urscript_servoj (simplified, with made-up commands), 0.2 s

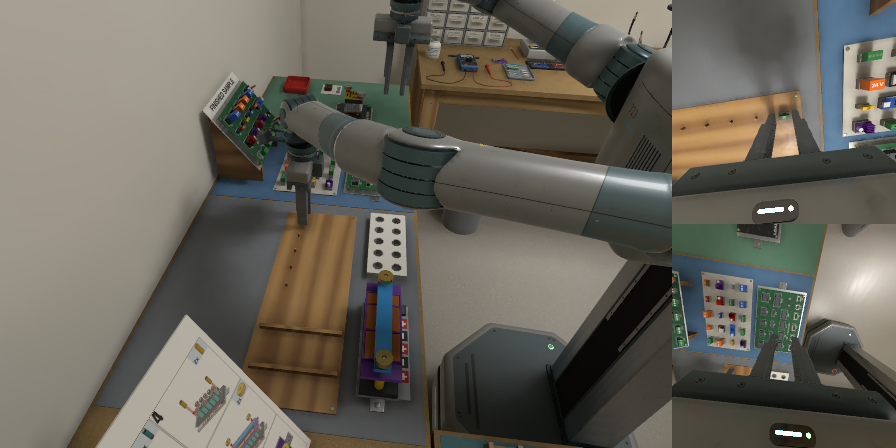R joints 106 54 -87 108 -77 101 -39, 557 -318 234, 1 1 -100, -100 -7 -1, 28. L joints 92 0 -107 54 -78 77 -124, 728 -39 23, 0 0 -100, 6 -100 0, 30. Torso joints 654. Base. Camera 539 695 669, 11 -74 -67, -98 -17 3
right: servoj([1.8421, 0.9470, -1.5181, 1.8800, -1.3383, 1.7697, -0.6752])
right: rq_move(200)
left: servoj([1.6129, -0.0061, -1.8723, 0.9464, -1.3607, 1.3512, -2.1564])
left: rq_move(194)
set_torso([0.654])
set_base([0.000, 0.000, 0.0000])

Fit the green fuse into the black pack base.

left: servoj([1.6126, -0.0070, -1.8723, 0.9441, -1.3601, 1.3529, -2.1580])
left: rq_move(237)
set_base([0.000, 0.000, -0.0003])
